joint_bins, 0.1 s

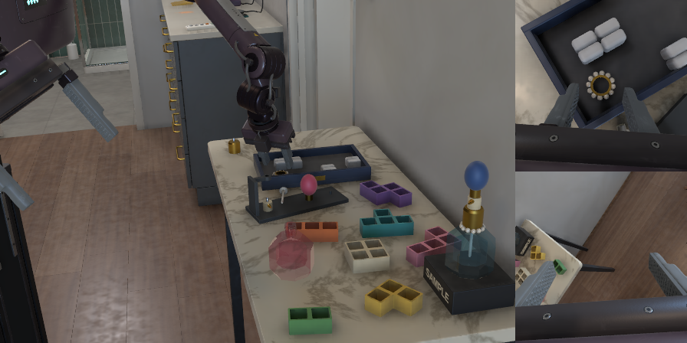R joints 53 125 -60 131 -39 3 -40, 403 -462 405, 61 -1 -79, -42 -85 -31, 110. L joints 61 50 -100 82 -63 -39 19, 447 387 59, 11 43 -90, 97 -25 0, 51. Torso joints 851. Base. Camera 756 -1039 657, -23 89 -39, 97 22 -5

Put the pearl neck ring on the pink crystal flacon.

128 128 128 128 128 128 128 255 126 126 127 121 134 130 122 112 128 128 128 128
